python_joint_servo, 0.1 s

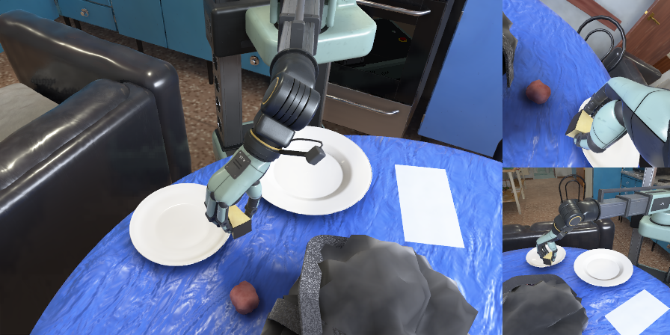R joints 25 95 114 128 -29 -72 53, 675 -367 81, 0 0 -100, 27 -96 0, 21, tips 16 27 125, 21 65 126, 3 63 126, -13 59 122. Torso joints 483. Camera 1120 -474 677, -67 20 -71, 29 96 0
arm.servo_j([0.428, 1.662, 0.114, 0.128, -0.504, -1.256, 0.929])
arm.gripper.move(0.021)
arm.move_thumb(0.016, 0.027, 0.125)
arm.move_index(0.021, 0.065, 0.126)
arm.move_middle(0.003, 0.063, 0.126)
arm.move_ring(-0.013, 0.059, 0.122)
torso.move(0.483)

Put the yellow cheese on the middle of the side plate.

arm.servo_j([0.551, 1.647, 0.103, 0.118, -0.395, -1.125, 0.699])
arm.gripper.move(0.007)
arm.move_thumb(0.016, 0.045, 0.119)
arm.move_index(0.020, 0.052, 0.122)
arm.move_middle(0.004, 0.057, 0.124)
arm.move_ring(-0.012, 0.057, 0.122)
